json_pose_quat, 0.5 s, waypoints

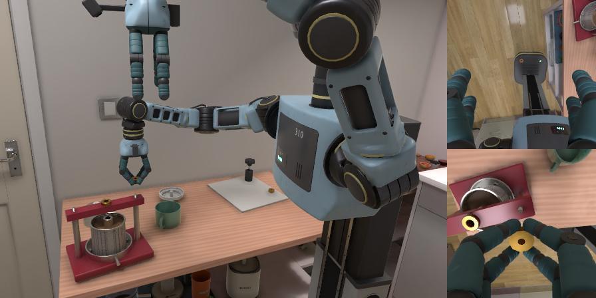R 495 -292 1066, 0 0 -100, -100 -8 0, 2, tips 19 -8 131, 19 9 131, -19 9 131, -19 -10 131. L 457 123 1415, 0 0 -100, 0 -100 0, 112, tips 19 66 131, 19 -66 131, -19 -66 131, -19 66 131. Base. Camera 472 667 1490, -25 -91 -32, -97 24 5
{"right": {"position": [0.495, -0.292, 1.066], "rotation": [0.001, -0.736, 0.677, 0.002], "gripper": 0.002, "thumb": [0.019, -0.008, 0.131], "index": [0.019, 0.009, 0.131], "middle": [-0.019, 0.009, 0.131], "ring": [-0.019, -0.010, 0.131]}, "left": {"position": [0.457, 0.123, 1.415], "rotation": [0.001, -1.000, 0.000, 0.001], "gripper": 0.112, "thumb": [0.019, 0.066, 0.131], "index": [0.019, -0.066, 0.131], "middle": [-0.019, -0.066, 0.131], "ring": [-0.019, 0.066, 0.131]}, "base": [0.000, 0.000, 0.000]}

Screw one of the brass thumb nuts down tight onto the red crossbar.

{"right": {"position": [0.497, -0.300, 1.051], "rotation": [-0.002, -0.777, 0.629, 0.000], "gripper": 0.001, "thumb": [0.018, -0.009, 0.131], "index": [0.019, 0.008, 0.131], "middle": [-0.019, 0.010, 0.130]}, "left": {"position": [0.456, 0.123, 1.415], "rotation": [0.000, -1.000, 0.000, 0.000]}}
